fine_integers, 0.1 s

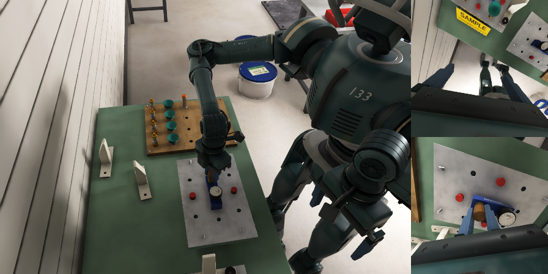R 402 -102 128, 0 0 -100, -25 97 0, 24. L 315 259 353, 0 0 -100, 0 -100 0, 110. Base. Camera 675 425 902, -30 -63 -72, -91 41 2
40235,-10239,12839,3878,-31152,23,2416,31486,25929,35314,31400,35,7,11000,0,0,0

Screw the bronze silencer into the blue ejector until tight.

40235,-10222,12848,-1863,-31334,16,1416,31485,25928,35316,31400,35,8,11000,-2,7,1
